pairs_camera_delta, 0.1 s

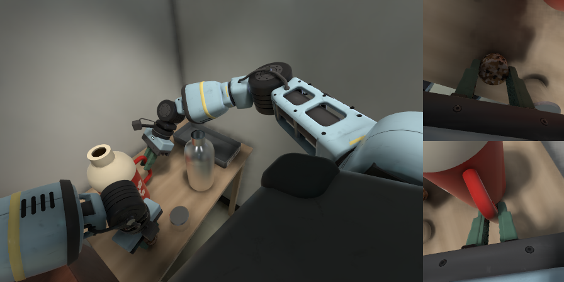R -230 83 582, -48 85 21, -68 -51 53, 14. L -178 276 478, 0 72 69, 45 -62 64, 38. Base. Camera 569, 0 -72 -70

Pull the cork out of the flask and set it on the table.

R: position x=+0 y=+0 z=+0 rotation rx=+0.2 ry=+0.0 rz=+0.1 grip=-14 | L: position x=+0 y=+4 z=+3 rotation rx=+0.3 ry=+0.0 rz=+0.0 grip=+16 | base forward=+0 left=+0 turn_left=+0.0
